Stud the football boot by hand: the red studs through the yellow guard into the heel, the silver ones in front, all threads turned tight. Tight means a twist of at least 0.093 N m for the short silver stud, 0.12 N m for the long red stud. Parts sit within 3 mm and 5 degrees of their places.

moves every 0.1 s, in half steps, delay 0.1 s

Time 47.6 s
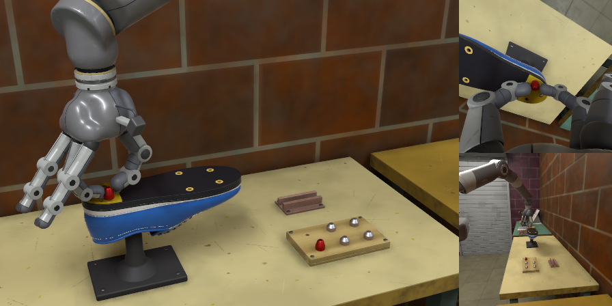C524 R451612461500600500434500425014t500480658i530624657m500517660r470624658e540503442

R502500499500398500500
R500500500500398500500
R500500500500398500500
R500500500500420500500
R503500501500462500500
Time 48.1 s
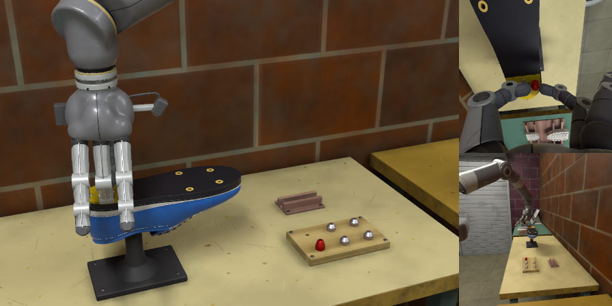C524 R451612461500600500517500401014t500480658i530625657m500517660r470624657e542505448

hold
hold
R499498498500516500500t500504500m500496500
R497500499500536500500t500505500m500495500
R497500499500566500500m500495500
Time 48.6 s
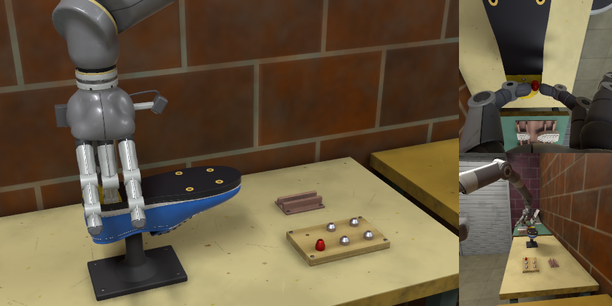C524 R451612460500600500525500403011t500481658i530625657m500516660r470624657e542505449

R500500500500592500500t500499500m500499500
R500502500500602500500t500506496i500498502m500489493r500497503
R500502500500602500500t500512492i500495504m500479486r500494505
R500500500500602500500t500518488i500491507m500472479r500493506
R500500500500602500500i500492507m500472480r500492506
